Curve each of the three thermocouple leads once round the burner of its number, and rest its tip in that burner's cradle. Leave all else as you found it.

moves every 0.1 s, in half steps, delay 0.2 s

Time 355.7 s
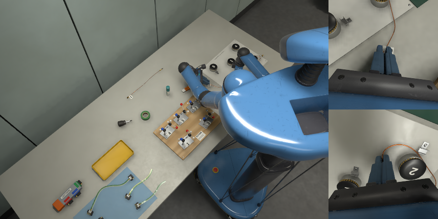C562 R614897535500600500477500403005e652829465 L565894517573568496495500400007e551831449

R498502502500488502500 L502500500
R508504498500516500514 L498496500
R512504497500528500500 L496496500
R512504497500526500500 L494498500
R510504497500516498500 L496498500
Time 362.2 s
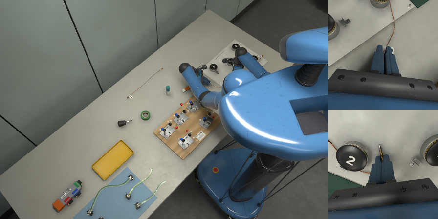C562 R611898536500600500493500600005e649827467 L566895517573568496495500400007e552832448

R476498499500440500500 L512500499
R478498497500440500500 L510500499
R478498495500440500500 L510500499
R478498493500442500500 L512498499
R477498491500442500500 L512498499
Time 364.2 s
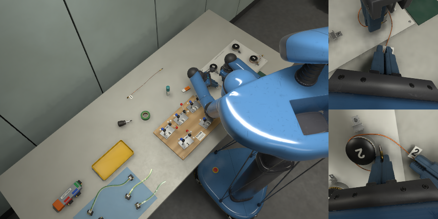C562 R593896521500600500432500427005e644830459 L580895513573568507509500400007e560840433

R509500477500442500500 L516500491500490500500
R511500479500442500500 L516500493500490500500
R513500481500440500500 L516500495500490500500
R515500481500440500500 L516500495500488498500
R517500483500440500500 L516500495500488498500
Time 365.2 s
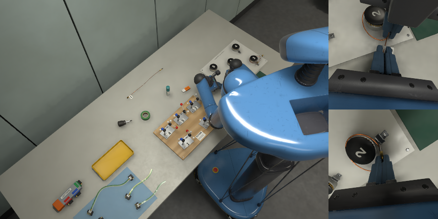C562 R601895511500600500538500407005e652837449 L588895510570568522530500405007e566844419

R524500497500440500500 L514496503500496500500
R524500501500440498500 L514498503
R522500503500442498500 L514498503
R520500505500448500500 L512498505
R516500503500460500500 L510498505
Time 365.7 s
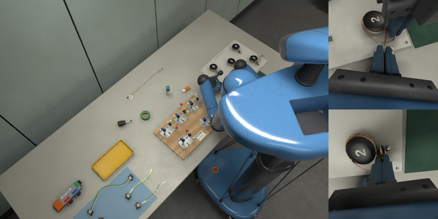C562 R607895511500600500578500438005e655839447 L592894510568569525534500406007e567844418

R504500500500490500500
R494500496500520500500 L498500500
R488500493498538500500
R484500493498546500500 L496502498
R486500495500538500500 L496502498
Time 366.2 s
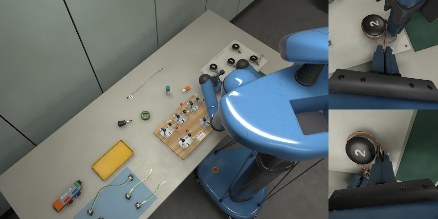C562 R609896511500600500589500455005e657839446 L594894511568568525534500406007e567844418

R490500495500528500500 L498500498
R494500496500516500500
hold
R500498500
L500500500
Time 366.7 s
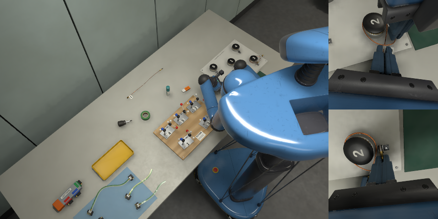C562 R606896510500600500571500430005e655839447 L593894511568568525534500406007e567844418

hold
hold
R500502500 L500500500
R500504500 L498502500
R498504500 L498504500
R498506500 L500506500500500500510
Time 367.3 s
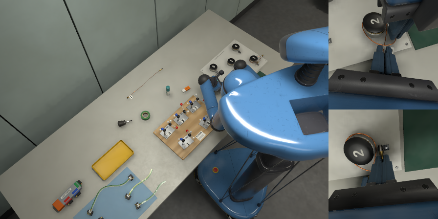C562 R606896510500600500571500430005e655839447 L593894510568568525534500406007e567844418

R500506500 L500506500500500500506
R500506500
hold
hold
hold
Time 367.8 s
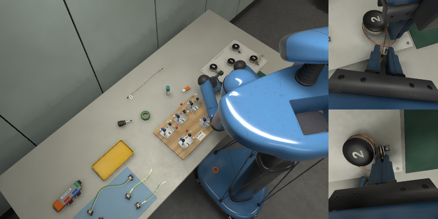C562 R606897510500600500571500430005e655839447 L592895511569568525534500406017e567844418

hold
hold
hold
R500500500
hold
R500500500500500500500
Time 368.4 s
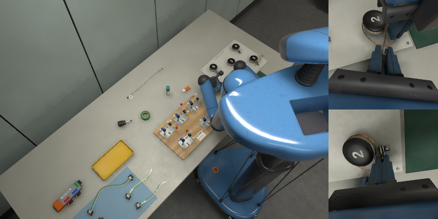C562 R606897510500600500571500430005e655839447 L592895510569568525534500406013e567844418

L500500500
R500500500500500500510
R500502498500500500508
L500498500
hold
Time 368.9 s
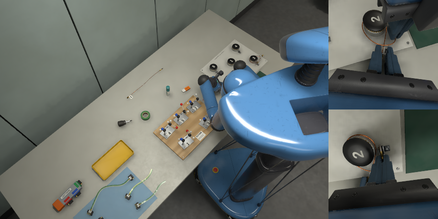C562 R606897510500600500571500430005e655839447 L592896511569568525534500406013e567844418

hold
hold
hold
hold
R500498500
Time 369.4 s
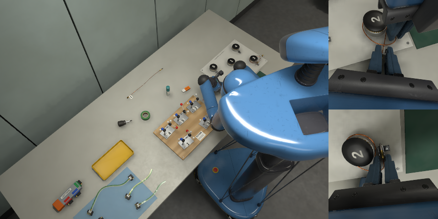C562 R606897510500600500571500430013e655839447 L592895511569568525534500406013e567844418

L500498500
R500494500 L500494500
R500488500 L500488500
R500478500 L500480498
R500466500500500502500 L498466496
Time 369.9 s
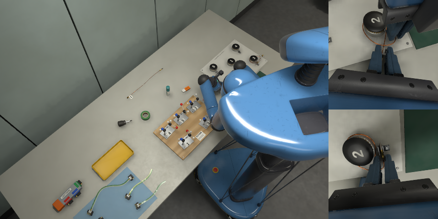C562 R606897510500600500571500430013e655839447 L592894511569568525534500406013e567844418

R500460498500500502527 L491458490500500500527
R498460496 L477460475
R496466496 L466466466
R496472496 L468474468
R498482496 L477482475
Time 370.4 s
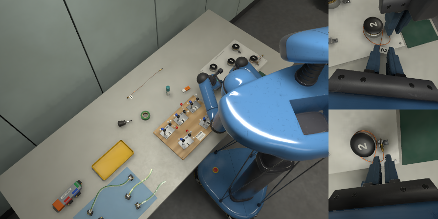C562 R606886509499600501571501430013e655839447 L588884506568569525535500406033e567845413

R498492498 L489492489
L498496498
hold
hold
L500500500
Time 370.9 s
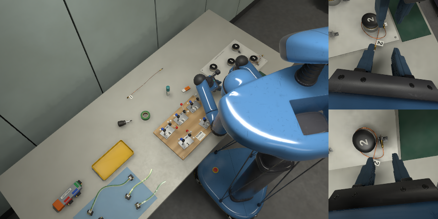C562 R605884509499600500571501430040e654839447 L584882503568568525534500406040e567845411

hold
hold
R500490502498510498500 L500492502502498500500
R500480506496524498500 L498482502
R497466512494544500500 L496468504504498502500
R495452520494562502500 L495456510506496504500
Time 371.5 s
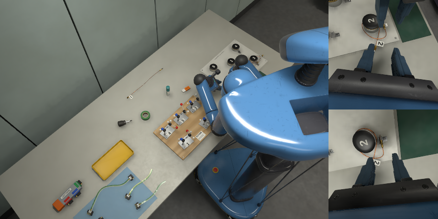C562 R605883509500600499567499426040e654838447 L584881503568568526535501406040e567845411

R492446533494572506500 L493450512508494504500
R488444543493576510500 L491446517508494504500
R491446549491578515500 L487448521508496504500
R495450550489578517500 L485452525508496504500
R503456548485578517500 L483458525508494504500
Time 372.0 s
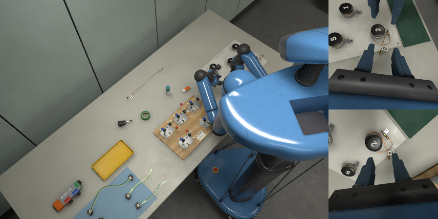C562 R603869518492600495510496401040e651834456 L582868506565568534539508408040e567845412

R510460543481576517500 L482462527508494504500
R520468535477576515500 L480468531508496504500
R528478530475576513500 L480474533508496504500
R535488524473574512500 L478482537508494504500
R539494522471574512500 L476488537508494504500
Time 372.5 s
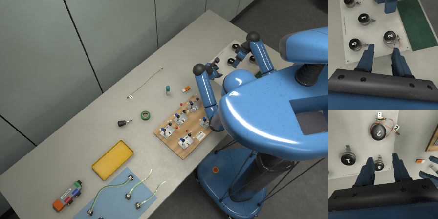C562 R606858529472596491443476422040e653829466 L577857514561568542543517411040e565844417

R538498526475574511500 L474492538508494506500
R534498532483576513500 L474496538508494506500
R528490542491576515500 L476492539510494505500
R525482553497578516500 L476486537508496506500
R523474557501578516500 L476476535508494504500
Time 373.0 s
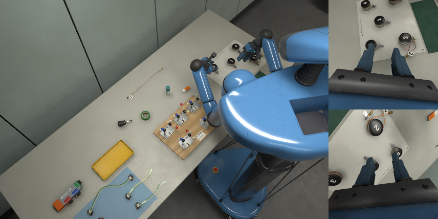C562 R615857537455589497412455485040e662831467 L570855525555567550546525415040e562843424

R523468557505578516500 L476470533508494504500
R521464555509580516500 L478464533508494506500
R523464553511580515500 L480464531508494506500
R523466547513578513500 L482468527508494506500
R524468543513578511500 L483470525508496506500
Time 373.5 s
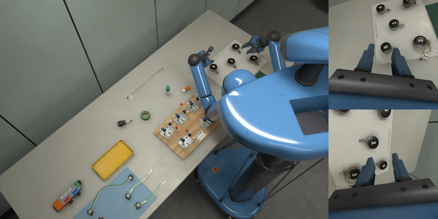C562 R622849553454581537432442545040e666834462 L564847535550565558549534420040e560841431

R524472539512574507500 L485474523508496506500
R520474533512564505500 L485478521506496504500
R515480523510546503500 L489482517504496502500
R511488515506528502500 L495488510502498502500
R506494508504514500500 L498494504
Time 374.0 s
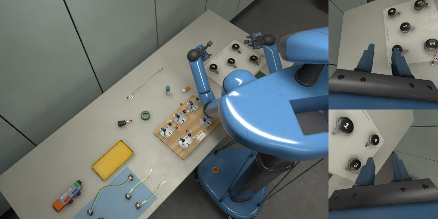C562 R628841564483572567478431569040e663836458 L559840541544563564551541424040e558839436

hold
hold
hold
B500501501
B499505510
B497512525
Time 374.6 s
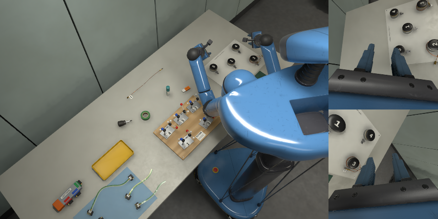C562 R629840565490570570484429569040e661836458 L559839542544563565551542425040e557838437

B495521541
B493527554
B492531561
B492531562
B493528558
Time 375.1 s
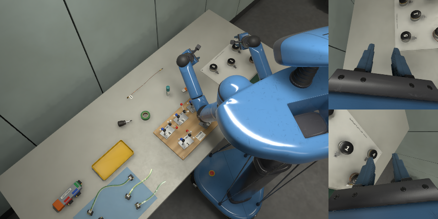C562 R602840562481571568476429567040e645836458 L535839531535563569559542431040e545838425

B495522547
B497515531
B498507515
B501505512
B505512523
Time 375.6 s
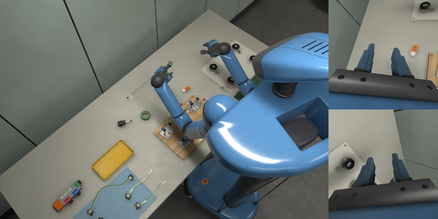C562 R555840547469570564464429561040e619835455 L495839503522562575572542444040e527838403

B509521539
B511528553
B512533561
B513535563
B512532559
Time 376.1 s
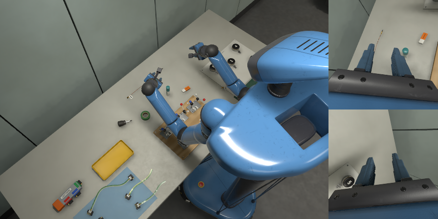C562 R529840540461570559457429556040e602836455 L475839490512563577577542453040e516838393

B509525550
B506517537
B504509520
hold
hold
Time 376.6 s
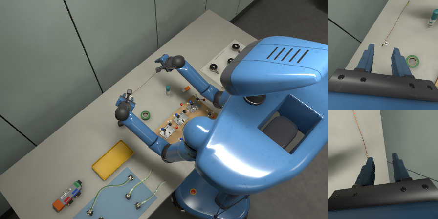C562 R479840516450571550446429546040e569835449 L436839455497562578586542470040e498838370

hold
hold
hold
R498500500 L498500500
R501502512496502496500 L497500514500502496500
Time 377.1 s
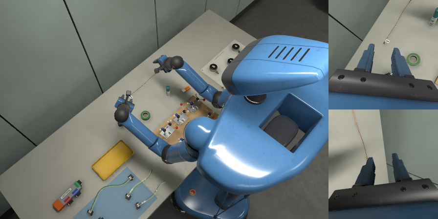C562 R479840517449571550446429546040e569836450 L437839456496563578586542470040e498838371

R502504528489502491500 L496500532498504492500
R499510552481504481500 L491500559495506486500
R500514572475508475500 L487500583493510482500
R499510580468508472500 L482498597491512478500
R501504580466508470500 L480498599491512476500
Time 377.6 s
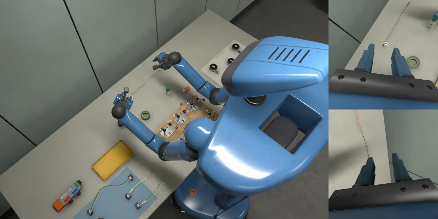C562 R479841522456578545442437552040e563831456 L435839462502564577587536467040e493835376

R502494568468508472500 L483496587491510478500
R503490556471508478500 L486494575491508482500
R505488544477506481500 L489492561493508486500
R504490532483504485500 L493492544495506490500
R503492520487504491500 L494494528498502494500
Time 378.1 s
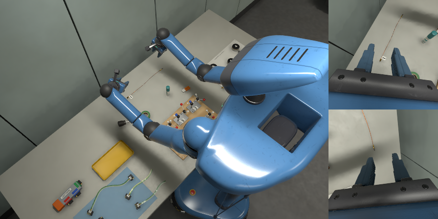C562 R479842543482596521435472570040e547805478 L430839488524568570588515456040e476814396

L497498512
L498500502500500500500
L500498498
L500496498500500500500
L500500498
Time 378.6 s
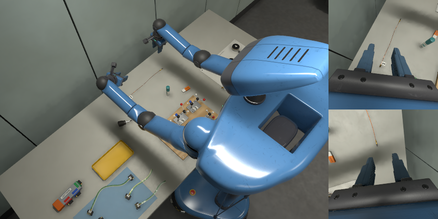C562 R479841548489599512435484574040e543790486 L429838495530568567588509452040e471804402

R500508500e500508500 L500508500e500506500
R500518500e500518500 L500518500e500518500
R500528500e500530500 L500528500e500530500
R500538500e500538500 L500538500e500538500
R500546500e500542500 L500546500e500540500
